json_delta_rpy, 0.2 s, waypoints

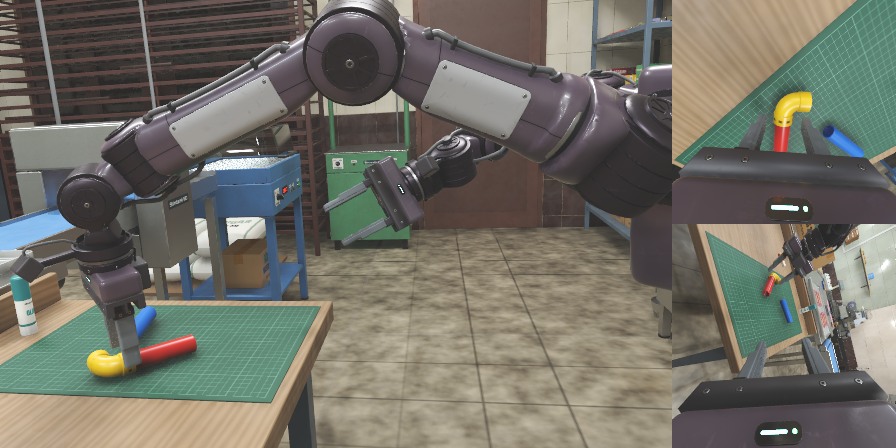R 485 308 146, 37 84 -39, 45 20 87, 50. L 504 652 39, 12 -6 -99, 99 3 11, 50. Camera -213 796 340, 80 -55 -22, -58 -81 -6

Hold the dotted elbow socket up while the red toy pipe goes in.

{"right": {"position": {"x": -0.5, "y": -0.3, "z": 0.1}, "rotation": {"roll": 0.2, "pitch": -0.1, "yaw": 0.1}}, "left": {"position": {"x": -6.4, "y": 2.8, "z": 86.4}}}
